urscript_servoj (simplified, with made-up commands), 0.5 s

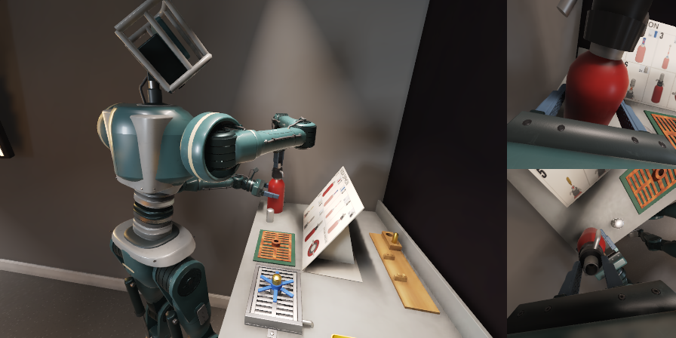R joints 93 23 -90 68 -88 92 136, 570 -133 247, 0 0 -100, -100 1 0, 36. L joints 32 -4 -35 57 -87 35 -82, 572 -137 99, 41 -89 -18, -91 -41 0, 83. Torso joints 504. Base. Camera -394 -625 573, 79 52 -31, 56 -83 4
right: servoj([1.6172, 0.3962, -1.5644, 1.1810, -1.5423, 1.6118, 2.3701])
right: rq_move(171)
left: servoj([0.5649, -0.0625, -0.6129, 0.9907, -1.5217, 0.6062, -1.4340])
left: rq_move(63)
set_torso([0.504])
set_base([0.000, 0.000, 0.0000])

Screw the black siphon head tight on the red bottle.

right: servoj([1.6089, 0.3981, -1.5507, 1.1861, -1.5530, 1.6159, 1.3173])
left: servoj([0.5633, -0.0615, -0.6124, 0.9931, -1.5210, 0.6076, -1.4356])
left: rq_move(86)
set_base([0.000, 0.000, 0.0001])
